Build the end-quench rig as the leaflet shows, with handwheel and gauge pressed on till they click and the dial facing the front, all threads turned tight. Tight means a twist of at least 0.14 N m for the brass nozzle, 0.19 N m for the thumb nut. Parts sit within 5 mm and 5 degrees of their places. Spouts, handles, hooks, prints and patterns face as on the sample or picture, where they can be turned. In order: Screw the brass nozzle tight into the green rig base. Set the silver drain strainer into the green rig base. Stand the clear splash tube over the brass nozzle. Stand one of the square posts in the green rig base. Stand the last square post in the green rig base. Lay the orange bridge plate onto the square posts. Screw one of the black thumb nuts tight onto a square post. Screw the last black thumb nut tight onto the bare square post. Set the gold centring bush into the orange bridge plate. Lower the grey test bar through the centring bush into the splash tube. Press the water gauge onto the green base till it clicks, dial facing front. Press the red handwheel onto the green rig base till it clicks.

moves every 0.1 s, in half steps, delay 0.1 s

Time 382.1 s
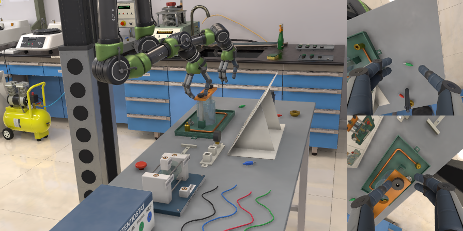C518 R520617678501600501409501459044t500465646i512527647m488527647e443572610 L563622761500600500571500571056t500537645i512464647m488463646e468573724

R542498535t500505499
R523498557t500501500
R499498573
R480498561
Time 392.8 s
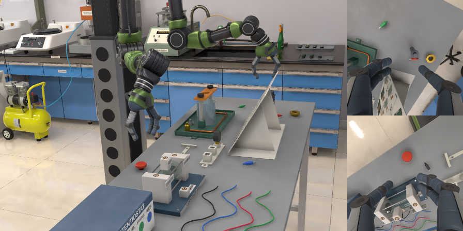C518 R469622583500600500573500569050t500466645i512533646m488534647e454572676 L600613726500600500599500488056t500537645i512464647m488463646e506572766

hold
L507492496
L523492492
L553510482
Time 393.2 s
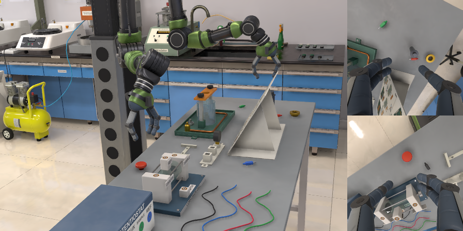C518 R469622583500600500573500569050t500466645i512533646m488534647e454572677 L600612726500600500599500488056t500537645i512464647m488463646e506572766

L579538472
L599560463
L606572459
L602582459
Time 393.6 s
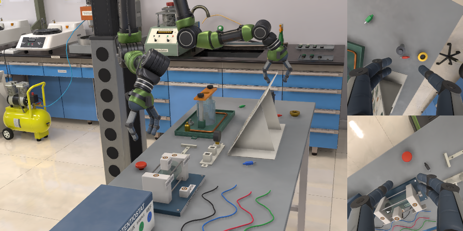C518 R469622583500600500573500569050t500466645i512533646m488534647e454572676 L614619721499600500599501488056t500537645i512464647m488463646e517571761

L594588465
L573590474
L551586482
L526572491
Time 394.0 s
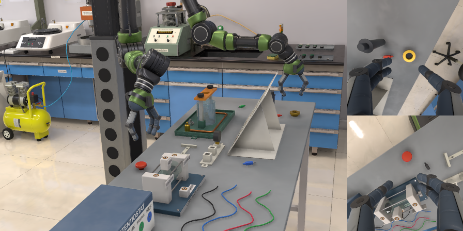C518 R469622583500600500573500569050t500466645i512533646m488534647e454572677 L629634715499600500599501488056t500537645i512464647m488464646e533565753

L511552497
L500530500501498498500
hold
hold
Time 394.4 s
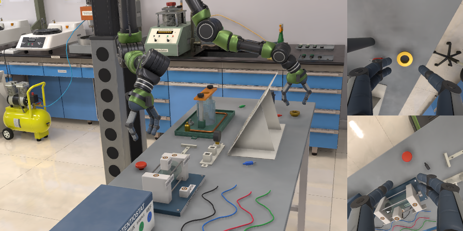C518 R469622583500600500573500569050t500466645i512533646m488534647e454572677 L632643714500600500599500489056t500537645i512464647m488464646e539562751

hold
hold
L499512502
L499526502
L499540504498502499500
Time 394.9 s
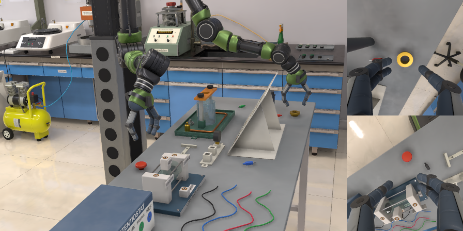C518 R469622583500600500573500569050t500466645i512533646m488534647e454572677 L632644714500600501599500489056t500537645i512464647m488464646e539562751

L499546504
L499544504
L499536502500500500500t500496500i500504500m500504500
L499522502t500495500i500505500m500505500
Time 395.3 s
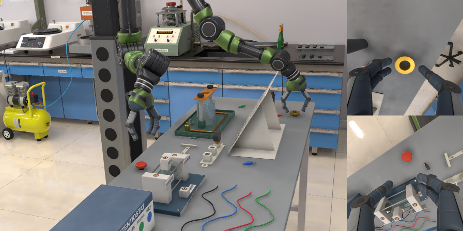C518 R469622583500600500573500569050t500466645i512533646m488534647e454572677 L632652714500600500599500488056t500537645i512464647m488464646e542560750

L499512502m500505500
Lt500495500i500505500m500505500
Lt500495500i500505500m500505500
Lt500495500i500505500m500505500
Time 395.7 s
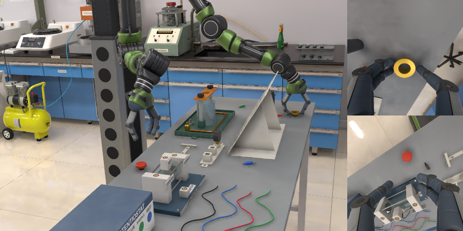C518 R469622583500600500573500569050t500466645i512533646m488534647e454572677 L632654714500600500599500488045t500532645i512469647m488469647e544558749

Lt500495500i500505500m500505500
Lt500499500i500501500m500501500
Lt500497499i500502499m500502499
Lt500493498i500505499m500505499
Lt500491497i500507498m500507498
Lt500492498
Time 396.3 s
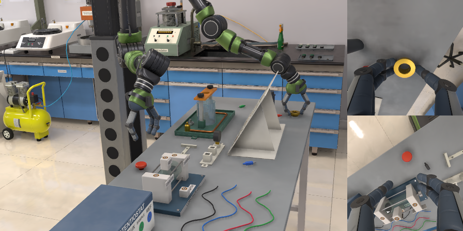C518 R469622583500600500573500569050t500466645i512533646m488534647e454572677 L632654714500600500599500488039t500528645i512472647m488472646e544558748

Lt500492498
Li500507499m500507499
hold
L498496501
hold
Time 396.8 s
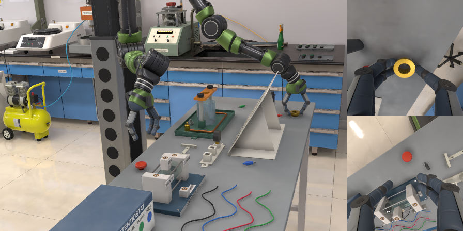C518 R469622583500600500573500569050t500466645i512533646m488534647e454572677 L632654714500600500599500488038t500528645i512473647m488472647e544558748

hold
hold
L499478502
L496454501
L482424499500502500500
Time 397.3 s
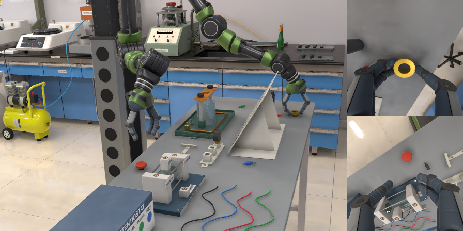C518 R469622583500600500573500569050t500466645i512533646m488534647e454572677 L632654715500600500599500488038t500528645i512473647m488472647e544559749

L460404494500506500500
L432396490500508500500
L406404487500508500500
L386420483500508500500
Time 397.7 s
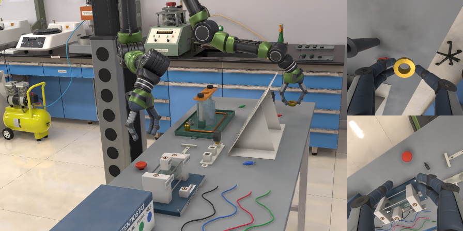C518 R469622583500600500573500569050t500466645i512533646m488534647e454572677 L627639714500600500599500486038t500528645i512473647m488472647e533565753

L376434482500510500500
L370448480499510502500
L366456479499510502500
L365462478499510502500
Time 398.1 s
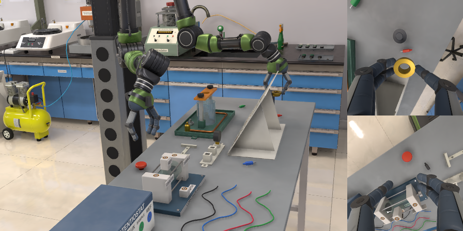C518 R469622583500600500573500569050t500466645i512533646m488534647e454572677 L607627711501600500598499481038t500528645i512473647m488472647e515571759

L365466478500510500500
L365468478500510500500
L365468478500510500500
L362468480499510502500
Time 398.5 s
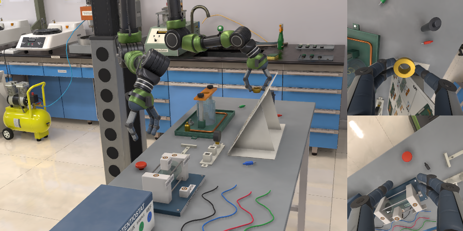C518 R469622583500600500573500569050t500466645i512533646m488534647e454572677 L584621707501600500597499475038t500528645i512473647m488472647e501573767

L362468480499510502500
L364468480499508502500
L365468478499508502500
L365470478499508502500
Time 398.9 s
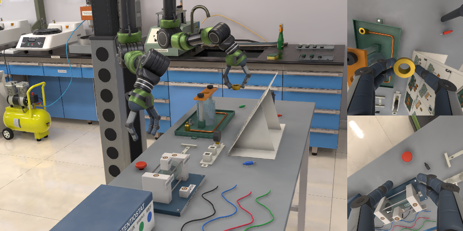C518 R469622583500600500573500569050t500466645i512533646m488534647e454572676 L561616703501600500595499469038t500528645i512473647m488472647e493572778

L365472478499508502500
L377480480499508502500
L394488483499506502500
L431506488
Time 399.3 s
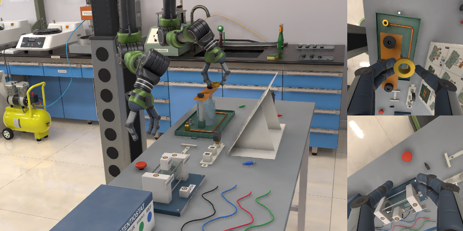C518 R469622583500600500573500569050t500466645i512533646m488534647e454572676 L538611700501600500594499465038t500528645i512473647m488472647e493571786

L464520494
L488520498
hold
hold
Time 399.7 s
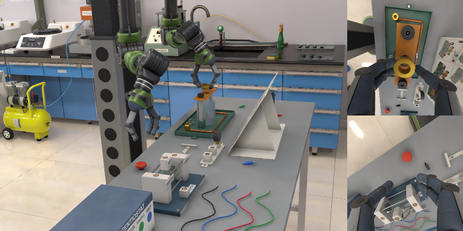C518 R469622583500600500573500569050t500466645i512533646m488534647e454572676 L530613698500600500593500464038t500528645i512473647m488472647e495571788

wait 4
L500500500
hold
hold
hold
L501508504
L500518506
